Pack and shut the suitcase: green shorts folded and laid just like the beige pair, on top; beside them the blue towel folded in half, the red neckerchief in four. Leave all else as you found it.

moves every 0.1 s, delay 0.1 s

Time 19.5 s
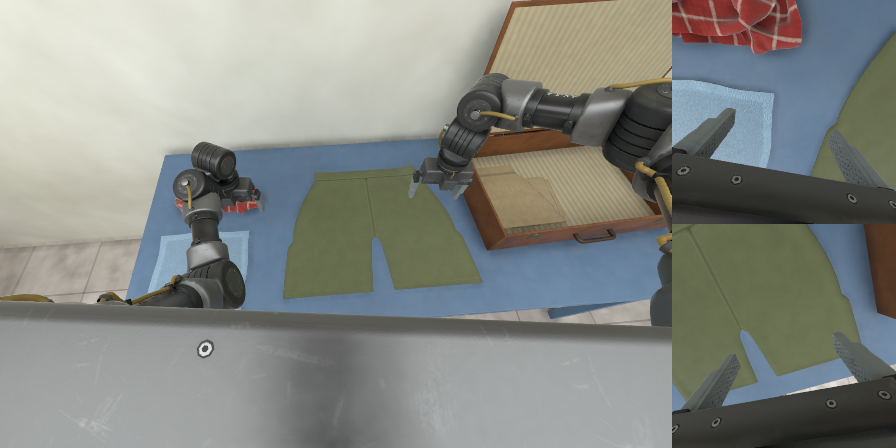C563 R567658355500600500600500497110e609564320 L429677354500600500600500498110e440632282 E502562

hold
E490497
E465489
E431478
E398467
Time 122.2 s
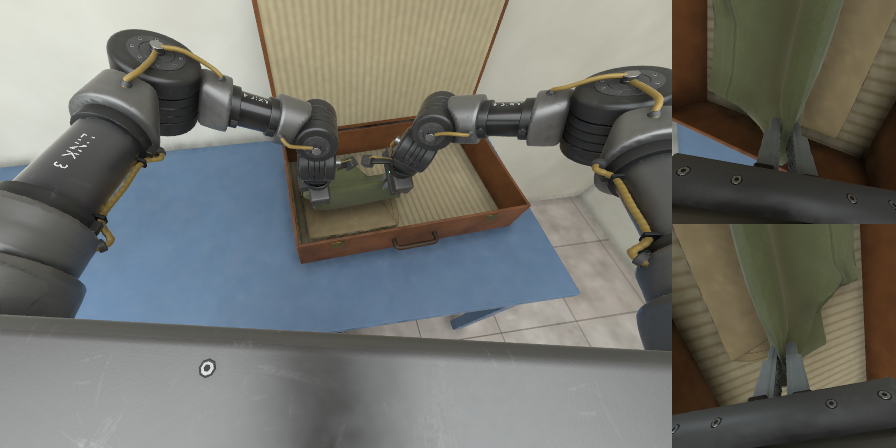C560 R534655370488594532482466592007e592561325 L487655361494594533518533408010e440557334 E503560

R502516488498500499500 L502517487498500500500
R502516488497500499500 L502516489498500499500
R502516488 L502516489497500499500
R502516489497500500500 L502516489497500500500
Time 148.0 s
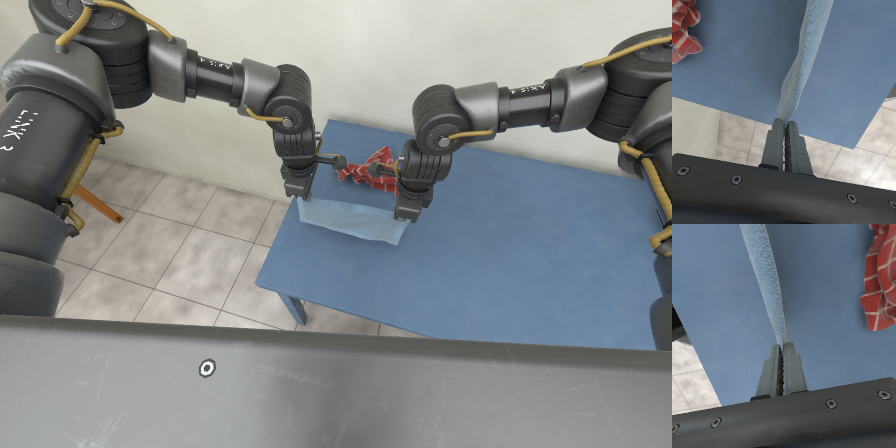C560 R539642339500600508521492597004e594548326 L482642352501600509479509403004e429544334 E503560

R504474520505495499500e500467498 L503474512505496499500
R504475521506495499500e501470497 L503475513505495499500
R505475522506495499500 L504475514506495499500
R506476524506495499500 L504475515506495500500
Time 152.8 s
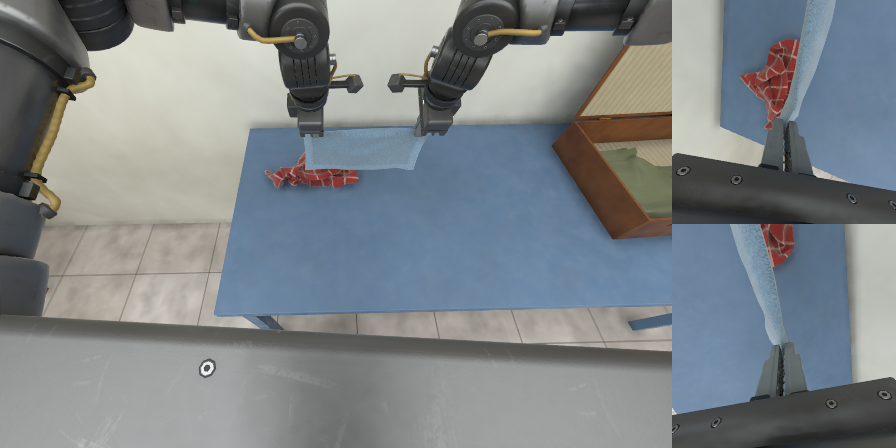C560 R548611376499594534498466594004e594525324 L488611374499594535502535406004e431525330 E503560

B500500422
R501499499500501500500 L501499499 B500500419
B500500417
B500500414
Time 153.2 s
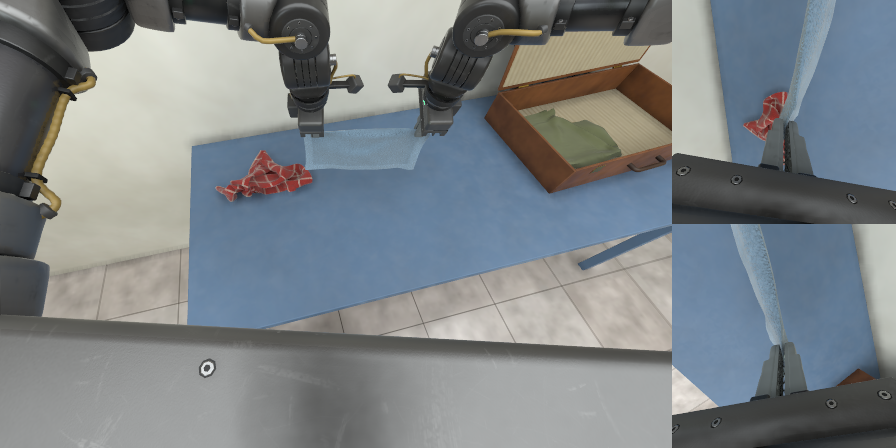C560 R548611376500594534498466594004e597525322 L488611374499594535502535406004e434525332 E503560

B500500412
B500500411
L500499499500501500500 B500500409
B500500410
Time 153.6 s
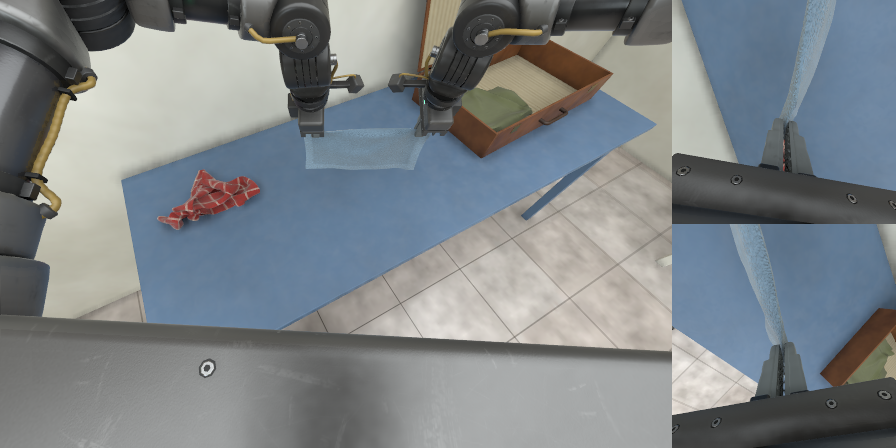C560 R548611376500594534498466594004e593525325 L488611374499594535502535406004e431525330 E503560

B500500409
B500500410
B500500411
L499500500 B500500413
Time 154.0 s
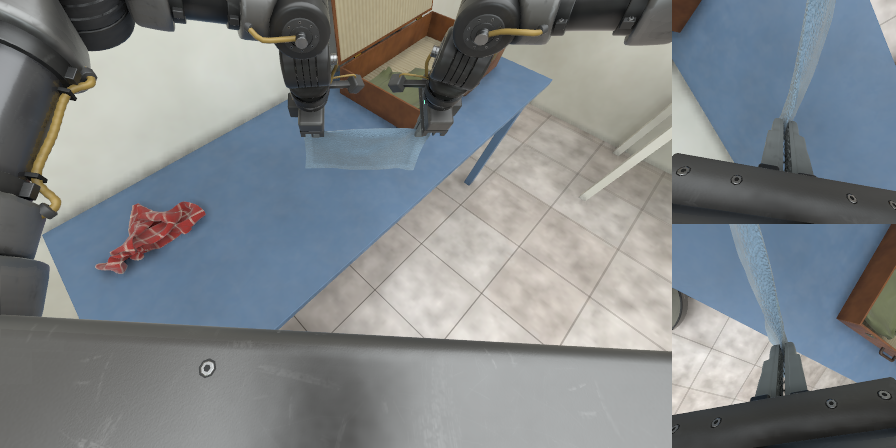C560 R548611376499594534498466594004e593525325 L488610374499594534501534406004e431525330 E503560

Le501496499 B500500415
B500500418
L499499499500500500500 B500500420
B500500424
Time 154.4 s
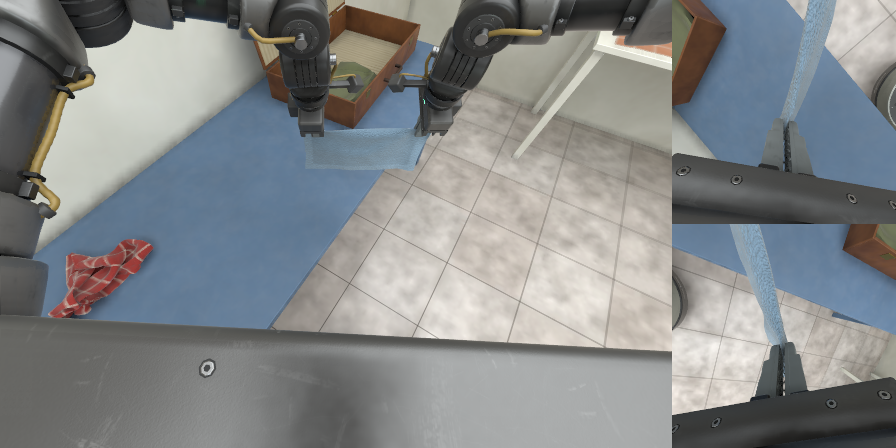C560 R548611376499594534498466594004e593525325 L488611374500594534501535406004e431524330 E503560

B500500429
R499500500 B500500432
B500500437
B500500442
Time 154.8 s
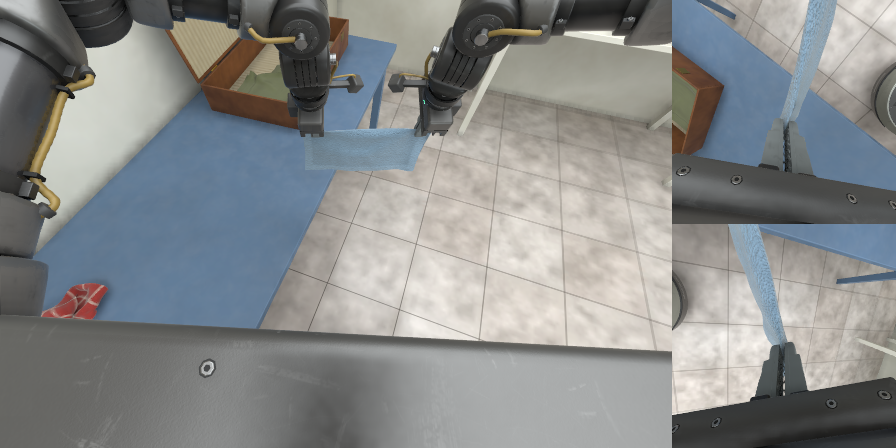C560 R548611376499594534498466594004e594525324 L488611374499594534501534406004e432524330 E503560

B500500447
B500500453
R499499500 B500500459
L498500499 B500500465
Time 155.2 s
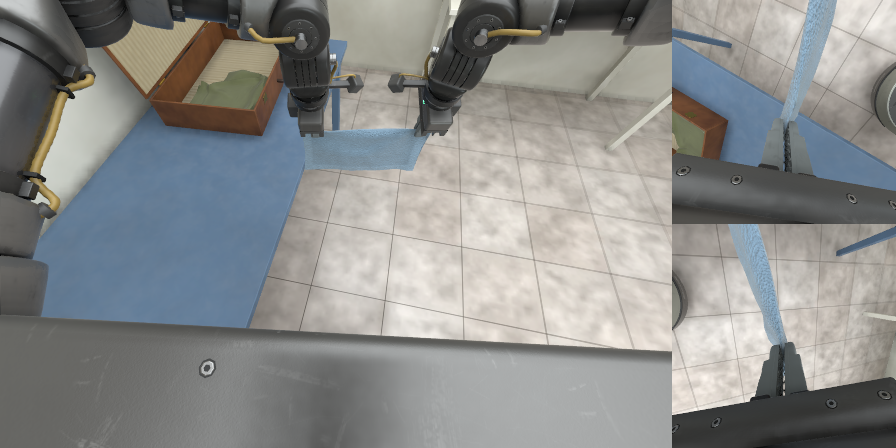C560 R548611376499594534498466594004e596525322 L488611374499594534501534406004e434524332 E503560

B500500471
R499500500 B500500478
R499500500500500500500 L499499500 B500500484
R498500500 L498499500 B500500491
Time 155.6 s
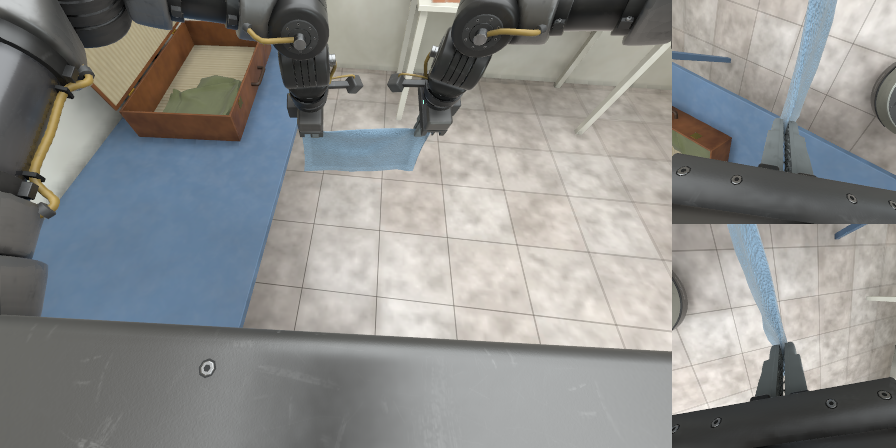C560 R547611376499594534498466594004e595525323 L487611374499594534501534406004e434524331 E503560

hold
hold
hold
hold
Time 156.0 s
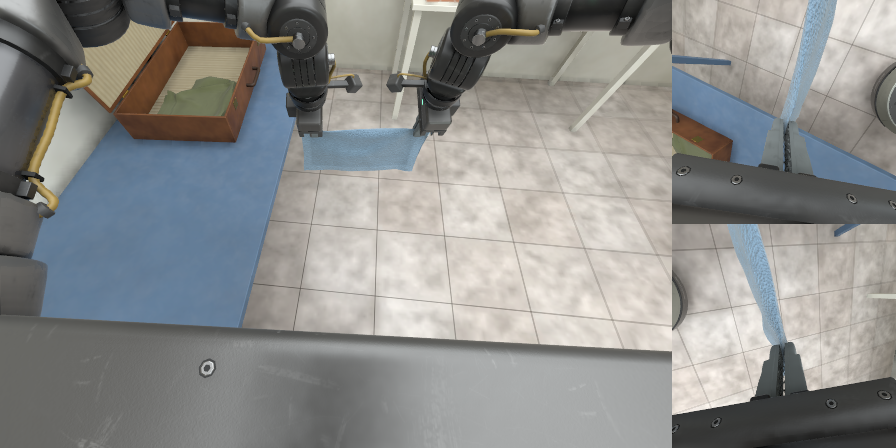C560 R547611376499594534498466594004e596525322 L487610374499594534501534406004e434524332 E503560

hold
hold
hold
hold
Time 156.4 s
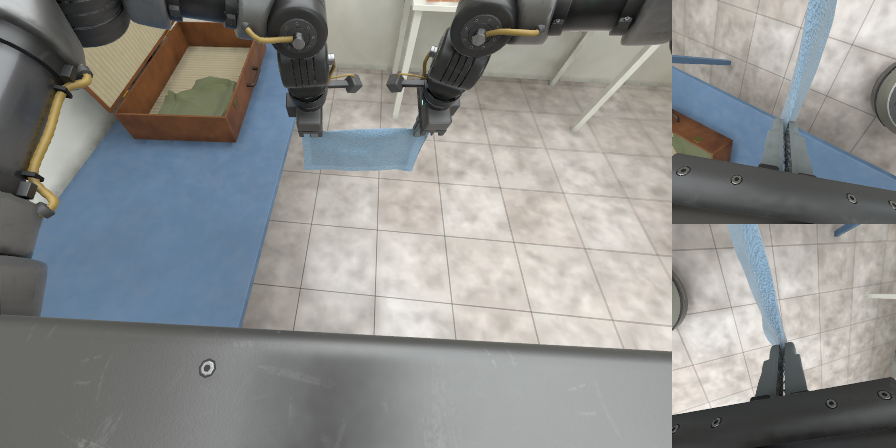C560 R547611376499594534498466594004e596525322 L487610374499594534501534406004e434524332 E503560

hold
hold
hold
B502500500
B506500500
